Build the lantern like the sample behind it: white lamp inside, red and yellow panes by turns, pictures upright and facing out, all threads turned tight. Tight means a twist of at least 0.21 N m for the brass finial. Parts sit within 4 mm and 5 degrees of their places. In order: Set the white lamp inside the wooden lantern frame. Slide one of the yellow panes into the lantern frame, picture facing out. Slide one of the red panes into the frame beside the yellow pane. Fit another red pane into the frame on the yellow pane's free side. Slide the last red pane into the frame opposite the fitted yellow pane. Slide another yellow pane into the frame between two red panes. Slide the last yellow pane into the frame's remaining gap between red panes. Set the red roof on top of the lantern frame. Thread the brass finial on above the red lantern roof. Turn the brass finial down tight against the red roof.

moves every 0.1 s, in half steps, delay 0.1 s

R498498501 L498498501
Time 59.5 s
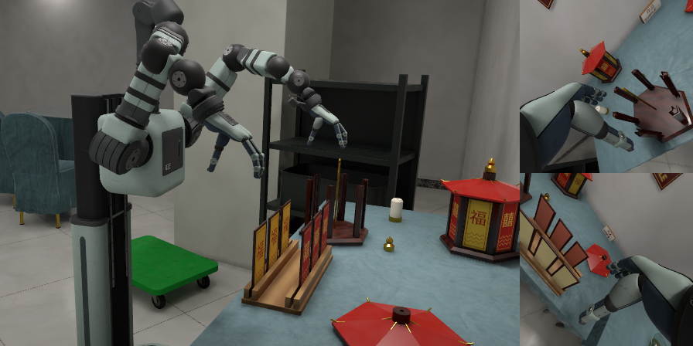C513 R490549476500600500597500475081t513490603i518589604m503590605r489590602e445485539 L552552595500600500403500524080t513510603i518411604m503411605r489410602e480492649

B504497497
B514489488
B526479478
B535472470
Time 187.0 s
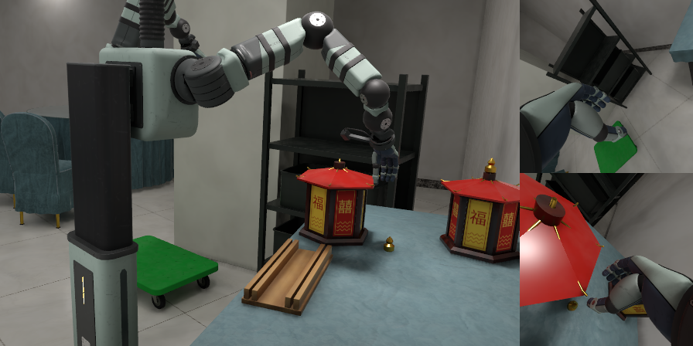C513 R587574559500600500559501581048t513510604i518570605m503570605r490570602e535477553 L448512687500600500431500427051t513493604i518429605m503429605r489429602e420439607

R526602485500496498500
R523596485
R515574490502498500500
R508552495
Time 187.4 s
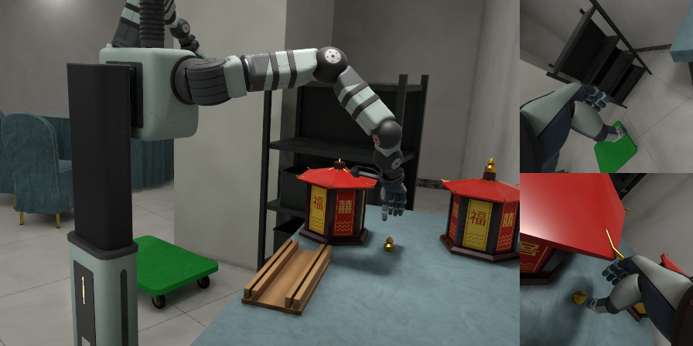C513 R594597555500600499556500583047t513509604i518569605m503569605r490570602e543498547 L448512687500600500431500427051t513493604i518429605m503429605r489429602e420439607

R500526500
hold
hold
R498498500
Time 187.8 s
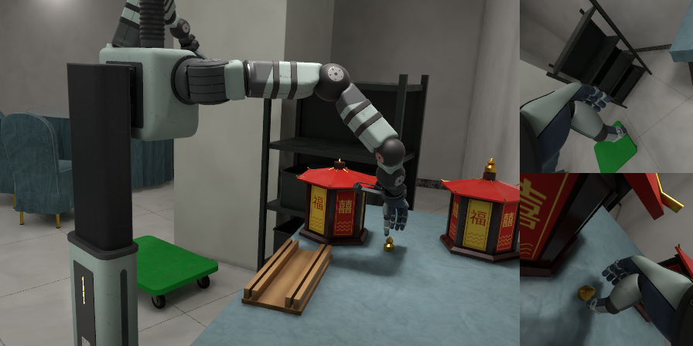C513 R595605555500600500556500583047t513509604i518569605m503569605r490570602e544506544 L448512687500600500431500427051t513493604i518429605m503429605r489429602e420439607

hold
hold
hold
R496496500
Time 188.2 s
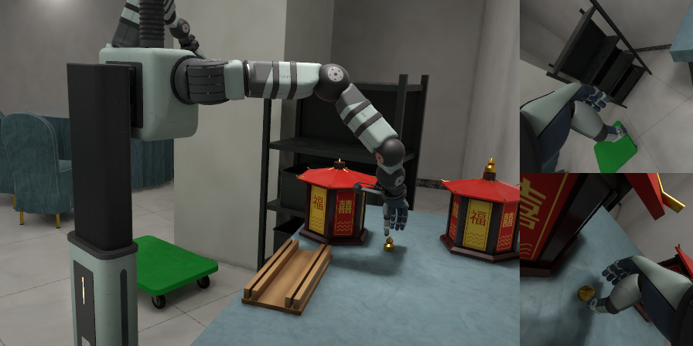C513 R595605555500600500556500583047t513509604i518569605m503569605r490570602e544506544 L448512687500600500432500427051t513493604i518429605m503429605r489429602e420439607

R496504498
R498522496
R500536496498498500500t500504500i500496500m500497500r500496500
R500540496t500507500i500493500m500493500r500493500
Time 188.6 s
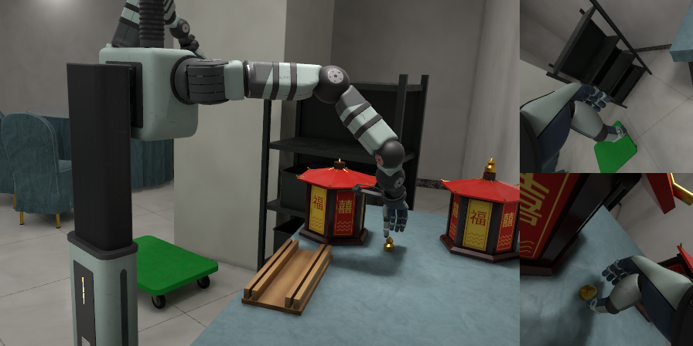C513 R595607554500600500556500583047t513509604i518569605m503569605r490570602e544508543 L448512687500600500432500427051t513493604i518429605m503429605r489429602e420439607

R498538498t500510500i500490500m500490500r500490500
R496534500t500511500i500489500m500489500r500490500
R496524500t500511500i500489500m500489500r500489500
R496510500t500510500i500489500m500489500r500489500
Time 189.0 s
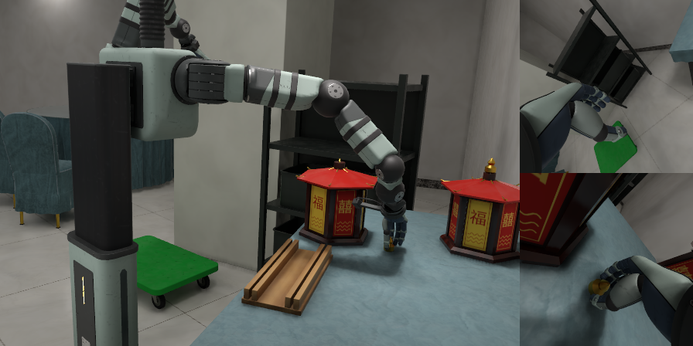C513 R596616554500600499555501583028t513519605i518559605m503559605r490560602e544516542 L448512687500600500431500427051t513493604i518429605m503429605r489429602e420439607

Rt500502499i500499499m500501500r500496500
Rt501510497i500497498m500501499
Rt502517495i499494497m500499498
Rt502516495i499492497m500497498
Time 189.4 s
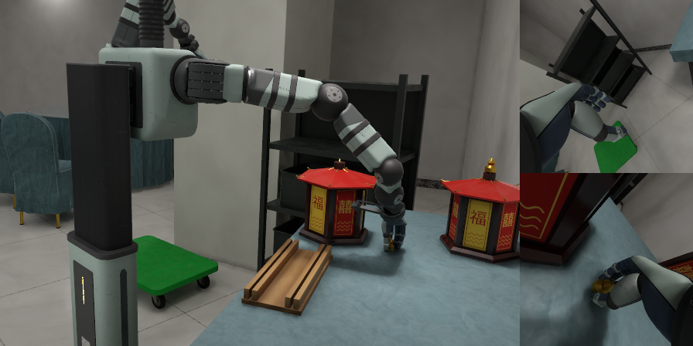C513 R595617554500600499555501583023t513521605i518556605m503556606r490552602e544518541 L448512687500600500432500427051t513493604i518429605m503429605r489429602e420439607

Rt501516495i499489497m500494498r500499500
Ri500488497r500498500
hold
hold
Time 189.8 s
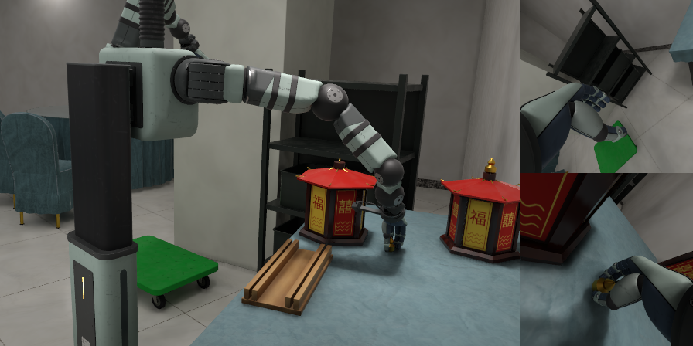C513 R595617554500600499555501583021t513523604i518557605m503556605r490552602e544518541 L448512687500600500431500427051t513493604i518429605m503429605r489429602e420439607

hold
hold
R496496500
hold
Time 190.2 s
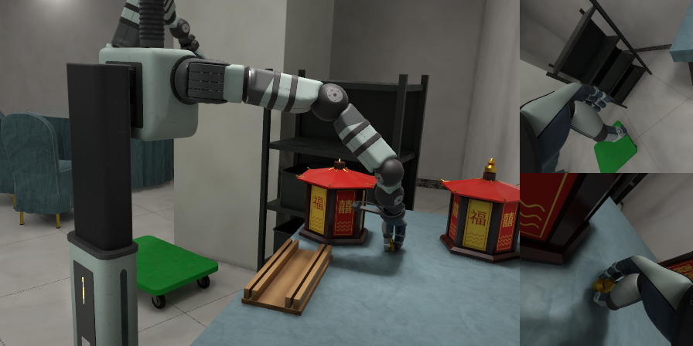C513 R595617554500600499555501583021t513522604i518556605m503556605r490551602e544518541 L448512687500600500432500427051t513493604i518429605m503429605r489429602e420439607

hold
hold
R496468500
R494436501500496498500
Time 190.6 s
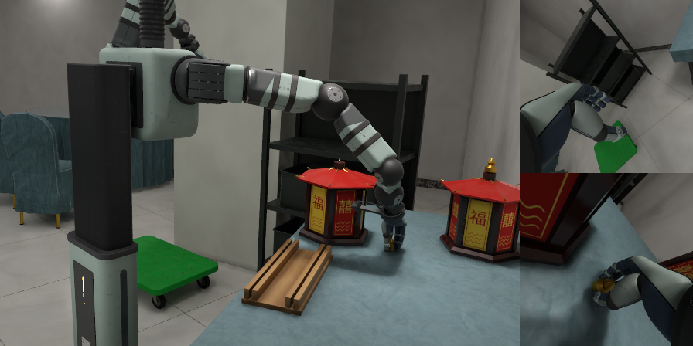C513 R595617554500600499555501583021t513522604i518556605m503556605r490551602e544518541 L448512687500600500432500427051t513493604i518429605m503429605r489429602e420439607

R491408505502486498500
R487390508500476500500e498428514
R483382508500466500500
R479378512500456500500
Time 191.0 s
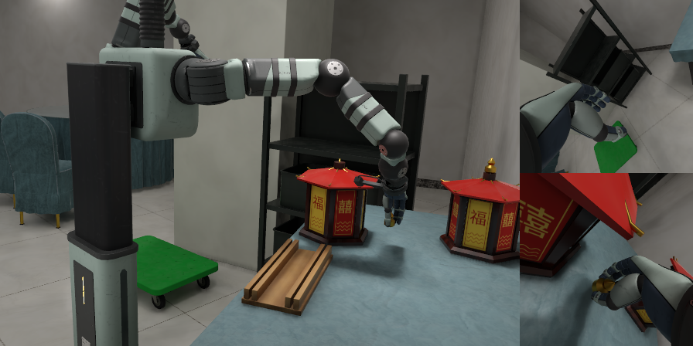C513 R594596555501600500544500590021t513522604i518556605m503556605r490551602e544503544 L448512687500600500432500427051t513493604i518429605m503429605r489429602e420439607

R474380515500446500500e490432481
R470384519498434500500e488432461
R464402522500424500500e490454449
R462422524500416500500e496484450
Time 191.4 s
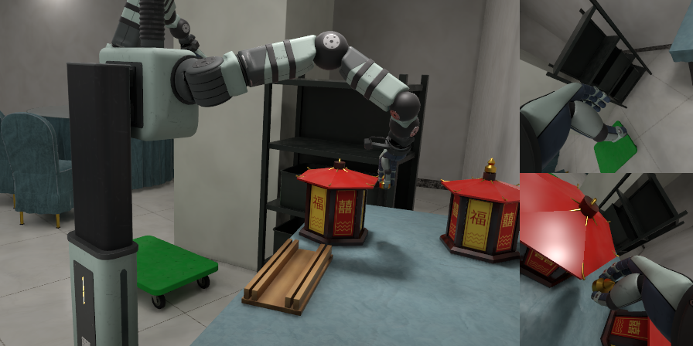C513 R588571560501600500501500600021t513522604i518556605m503556605r490551602e541487541 L448512687500600500431500427051t513493604i518429605m503429605r489429602e420439607

R463444526500412498500e503508457
R463464528500412498500e507524471
R461474529498412500500e511536487
R461478527498412500500e510538503
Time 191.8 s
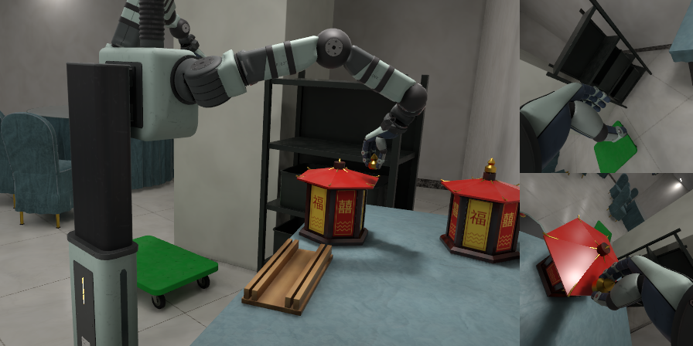C513 R581561566501600501440500580021t513522604i518556605m503556605r490551602e541486533 L448512686500600500432500427051t513493604i518429605m503429605r489429602e420439607

R460480525500412498500
R459480527500412498500
R459480527498414500500
R459480529498414500500e494486553
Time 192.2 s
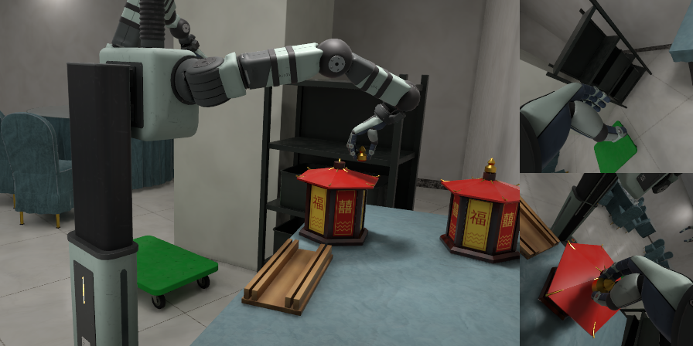C513 R573557572501600501403500526021t513522604i518556605m503556605r490551602e543491536 L448512687500600500432500427051t513493604i518429605m503429605r489429602e420439607

R459480529498414500500e483468566
R459480527498416500500e474458575
R462484524500422500500e469460578
R468490520500434500500e468468572
